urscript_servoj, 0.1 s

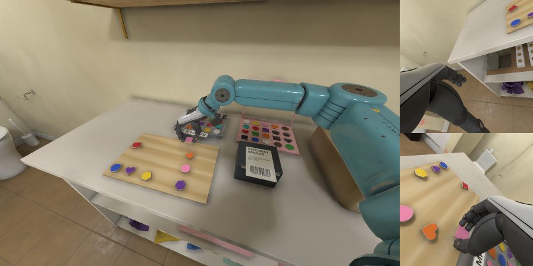R joints 113 49 -93 103 92 -53 4, 585 -155 52, 2 1 -100, 65 76 2, 25, tips 15 27 124, 24 67 126, 6 68 125. L joints 54 112 -31 141 81 -54 48, 418 363 84, 0 0 -100, -100 0 0, 96, tips 15 12 123, 21 -106 124, 4 -106 125. Torso joints 158. Base. Head -24 38. Camera 216 -35 381, 72 -32 -62, -41 -91 0
servoj([1.9648, 0.8638, -1.6221, 1.7892, 1.6002, -0.9264, 0.0754]) # right
rq_move(187) # right
set_thumb([0.015, 0.027, 0.124]) # right
set_index([0.024, 0.067, 0.126]) # right
set_middle([0.006, 0.068, 0.125]) # right
servoj([0.9345, 1.9581, -0.5343, 2.4654, 1.4169, -0.9445, 0.8370]) # left
rq_move(0) # left
set_thumb([0.015, 0.012, 0.123]) # left
set_index([0.021, -0.106, 0.124]) # left
set_middle([0.004, -0.106, 0.125]) # left
set_torso([0.158])
set_base([0.000, 0.000, 0.0000])
set_head([-0.4206, 0.6646])

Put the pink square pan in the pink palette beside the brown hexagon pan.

servoj([1.9511, 1.0107, -1.6011, 1.8044, 1.6855, -0.9513, -0.0747]) # right
rq_move(226) # right
set_thumb([0.016, 0.032, 0.123]) # right
set_index([0.024, 0.063, 0.125]) # right
set_middle([0.006, 0.066, 0.125]) # right
servoj([0.9336, 1.9579, -0.5333, 2.4658, 1.4158, -0.9459, 0.8378]) # left
set_base([0.000, 0.000, 0.0001])
set_head([-0.4179, 0.6632])
